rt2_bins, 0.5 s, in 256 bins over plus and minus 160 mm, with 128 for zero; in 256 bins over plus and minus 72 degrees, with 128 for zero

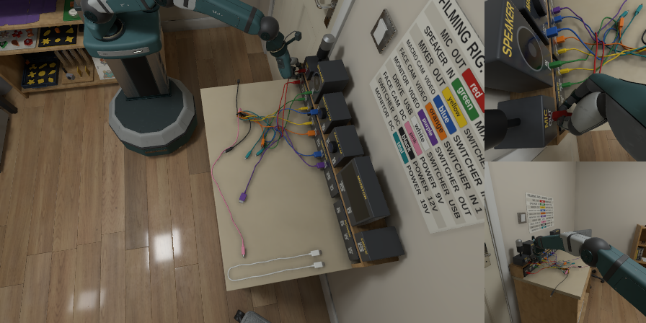R 382 749 119, -24 81 -54, 70 -24 -67, 0, tips 9 38 123, 16 60 126, 7 44 64. Base. Camera 1084 372 996, -37 9 -92, 15 99 4

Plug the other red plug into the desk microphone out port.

0 130 114 139 127 128 127 219 127 110 133 125 146 133 128 128 132 128 128 128
